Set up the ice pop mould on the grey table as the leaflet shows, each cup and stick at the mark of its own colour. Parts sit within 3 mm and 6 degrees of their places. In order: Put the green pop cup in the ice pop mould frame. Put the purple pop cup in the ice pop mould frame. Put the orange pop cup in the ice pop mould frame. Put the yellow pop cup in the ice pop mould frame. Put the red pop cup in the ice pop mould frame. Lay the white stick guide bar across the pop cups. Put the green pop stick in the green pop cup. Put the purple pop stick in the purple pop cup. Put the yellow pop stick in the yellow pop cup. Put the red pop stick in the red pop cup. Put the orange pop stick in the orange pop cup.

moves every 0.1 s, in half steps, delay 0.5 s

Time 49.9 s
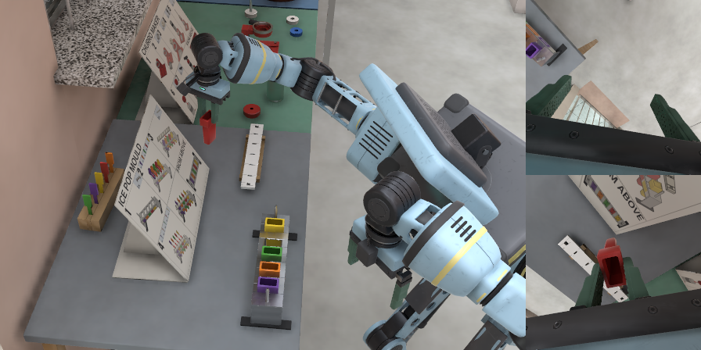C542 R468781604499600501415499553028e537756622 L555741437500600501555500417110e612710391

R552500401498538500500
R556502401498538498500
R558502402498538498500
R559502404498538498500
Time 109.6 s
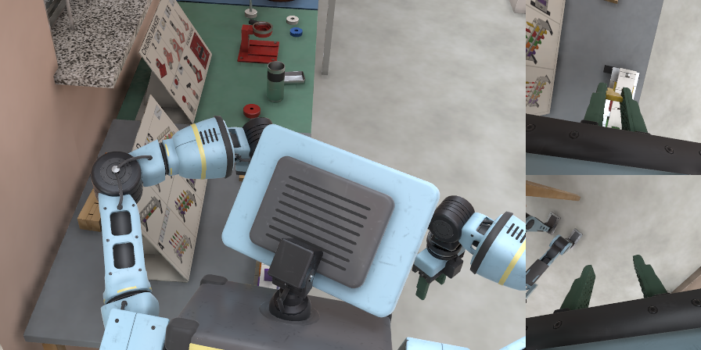C542 R594785467500600500576500565053e649738414 L505774536503593535600500492020e431725485

hold
hold
hold
L500500500
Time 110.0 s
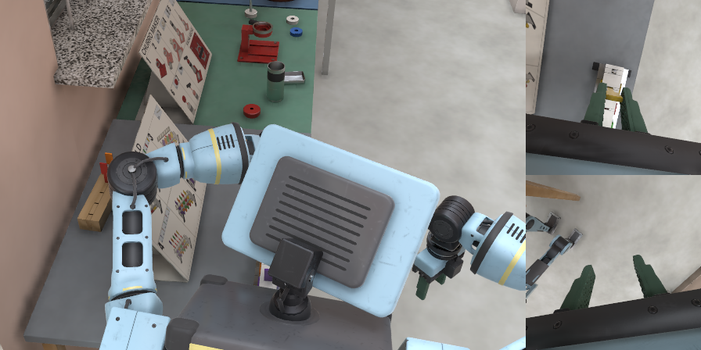C542 R594785467500600500576500565053e649738414 L512778535503593536600500492020e438727487

L502504498502498500500
L505508497504498499500
L503512496
L500512500
L500512500
L500512500
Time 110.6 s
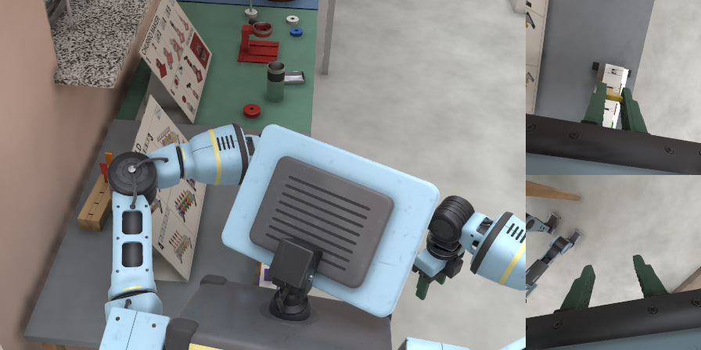C542 R594785467500600500576500565053e649738414 L512778535503593536600500492020e438728488

L500510500
hold
hold
L500514500
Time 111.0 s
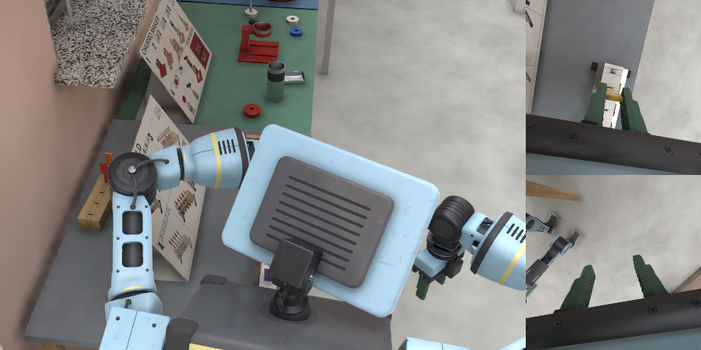C542 R594785467500600500576500565053e649738414 L512781535503593538600500493020e438728488

L500530500
L500542500
L500546500e501514504
L500546500
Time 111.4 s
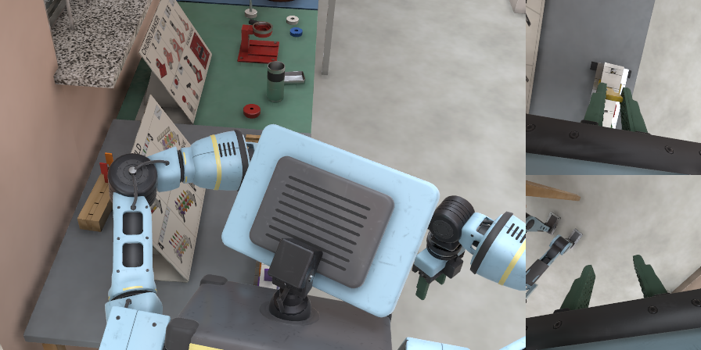C542 R594785467500600500576500565053e649738414 L512782535503593538600500493020e438729488

L500542498
L500532498
L498522500
L500512498
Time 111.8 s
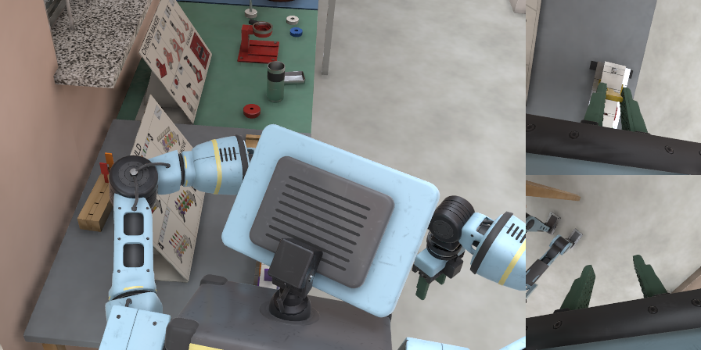C542 R594785467500600500576500565053e649738414 L512788535503593538600500493020e438732489

hold
L500500498
hold
L500500498498500500513
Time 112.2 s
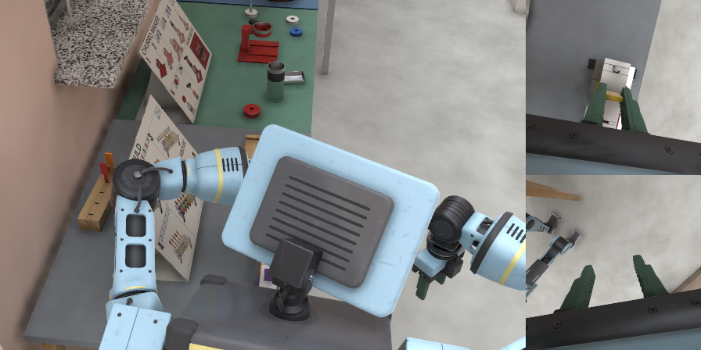C542 R594785467500600500576500565053e649738414 L512797535503593538600500493020e439735490

hold
L500500500
hold
hold
hold
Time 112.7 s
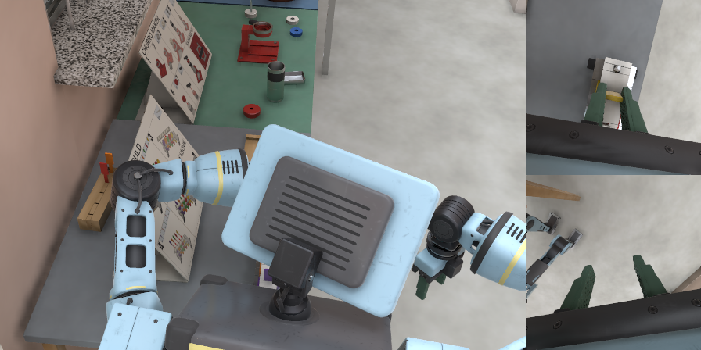C542 R594785467500600500576500565053e649738414 L512798535503592538600500493020e438736490

L500480500
L500462500
L498458500
L493464503502500500510
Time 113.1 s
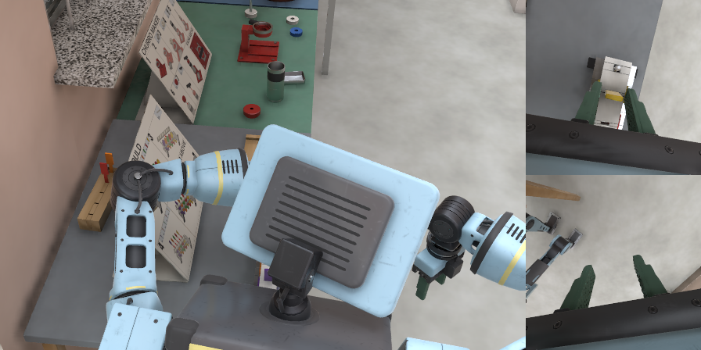C542 R594785467500600500576500565053e649738414 L512798535503593537600500493033e438736490

L473464513
L451464520504500501500
L435462525504500499500
L429460528506502499500e441484479
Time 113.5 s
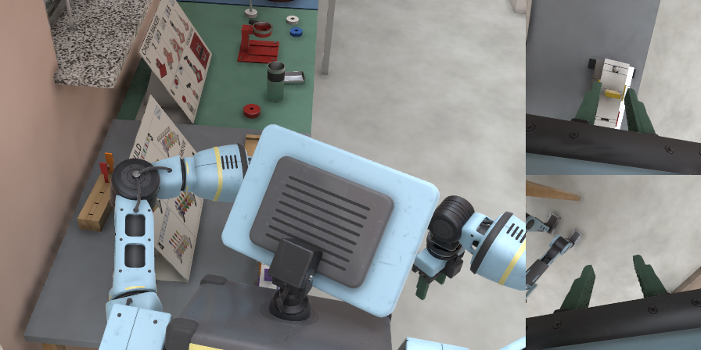C542 R594785467500600500576500565053e649738414 L512793535503593537600500493033e438734490

L426460531506502499500
L426460531506500499500
L426462531504500499500
L424462531504500499500
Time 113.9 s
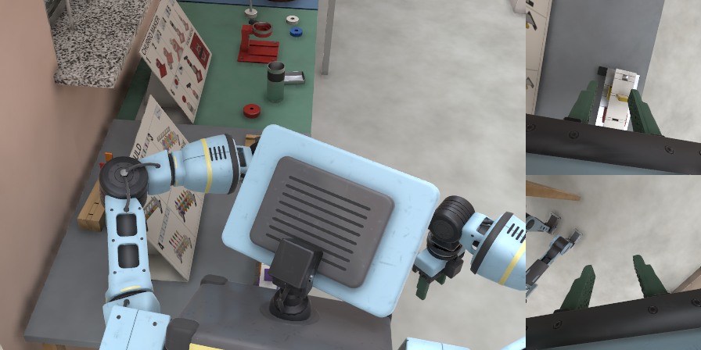C542 R594785467500600500576500565053e649738414 L505785538503592539600500493043e433731488

L424462531506500499500
L426460529508502500500
L424462529506502499500e458498475
L424464531506500499500e462498476
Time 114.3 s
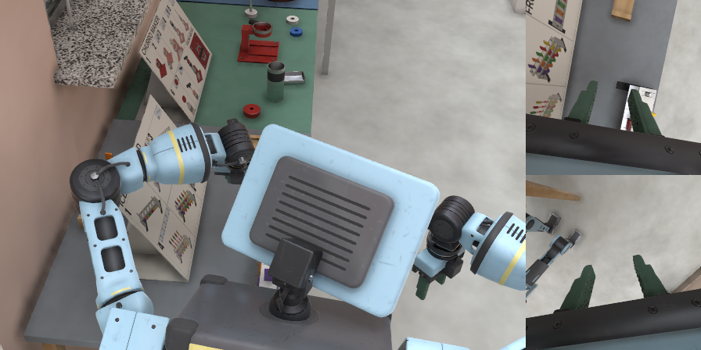C542 R594785467500600500576500565053e649738414 L489776544504590543600499492043e421729483

L422466531508500500500e464500476
L422468531509500498500
L422470531509502498500
L420470528508502500500
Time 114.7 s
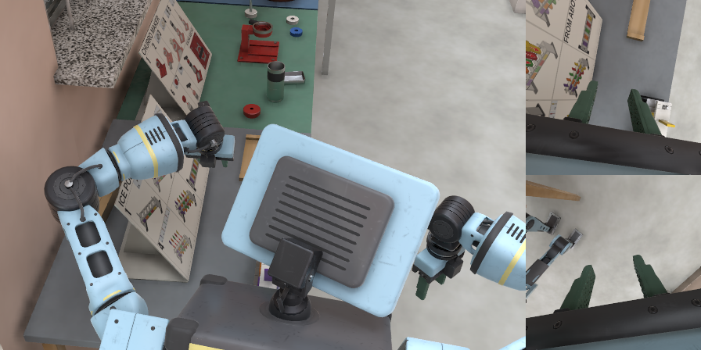C542 R594785467500600500576500565053e649738414 L472768551505588547600499491043e410729478

L419474528508500500500
L420476528509500498500
L418482530511502498500
L416486529513502499500e474510478
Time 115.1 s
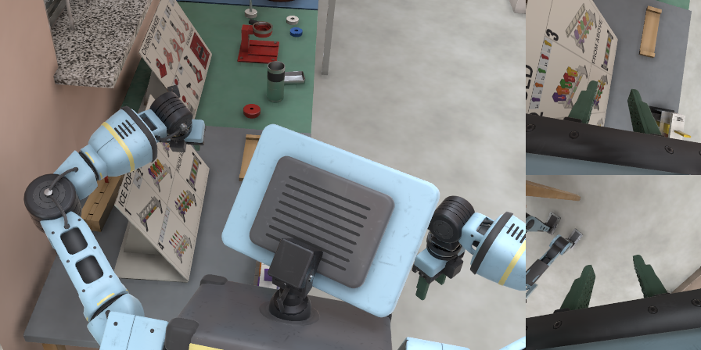C542 R594785467500600500576500565053e649738414 L455761557507585552600498491043e402730473

L416494529513502499500
L419502528511502498500
L420518530510502500500
L426534531512502502500
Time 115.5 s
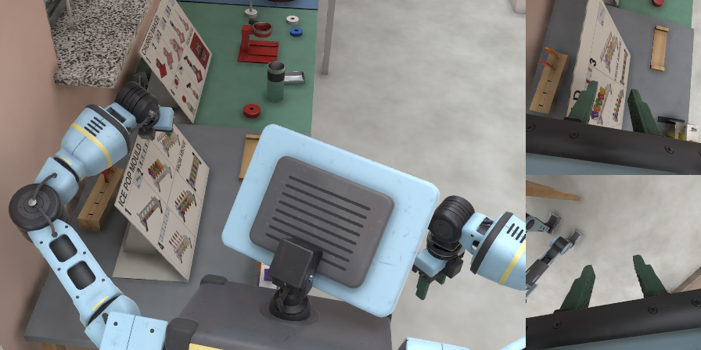C542 R594785467500600500576500565053e649738414 L438755563508581557599497489043e396732469

L438552530512502502500
L449564528510500500500
L457570528508500500500
L464574527506502499500
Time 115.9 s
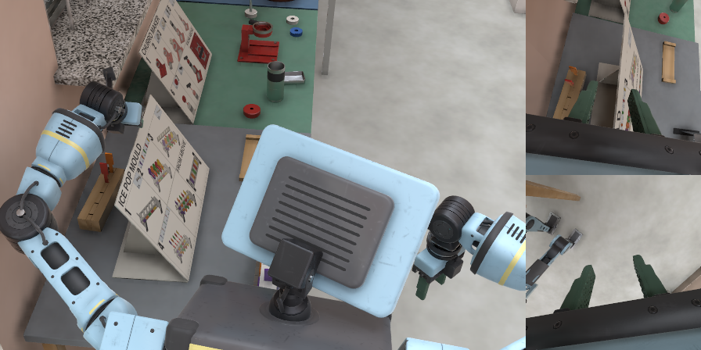C542 R594785467500600500576500565053e649738414 L419755570510576564599497487043e391735465

L468578526506502499500e501522506
L470578526506502499500
L474576527506502499500
L477576524506500501500
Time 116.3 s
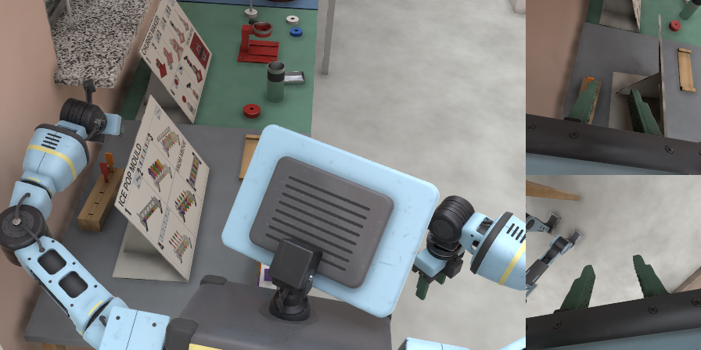C542 R594785467500600500576500565053e649738414 L406767576510571570599499486043e388742464

L480558518506500501500
L487538512
L495518505
hold
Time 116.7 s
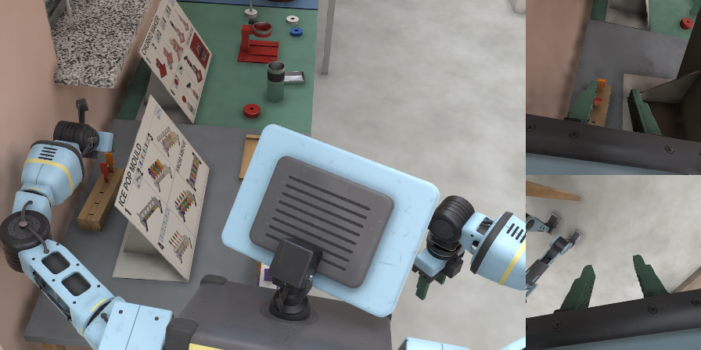C542 R594785467500600500576500565053e649738414 L399783582512568572599499485043e388748465

hold
L500514500500500498494
L498530500
L498542500
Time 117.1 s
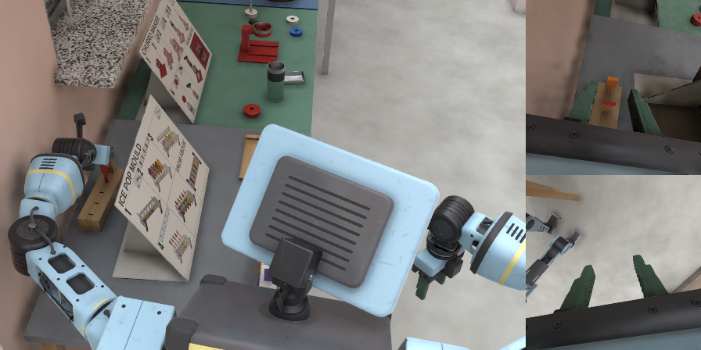C542 R594785467500600500576500565053e649738414 L396795585512566574599500484043e390753468

L500544500
L500538500
L500528500
L500516498
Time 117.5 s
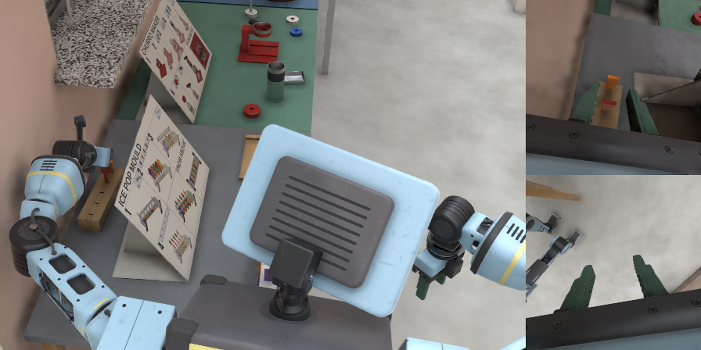C542 R594785467500600500576500565053e649738414 L396797585512566575599500484037e390754468

hold
hold
L500500500500500502475
hold
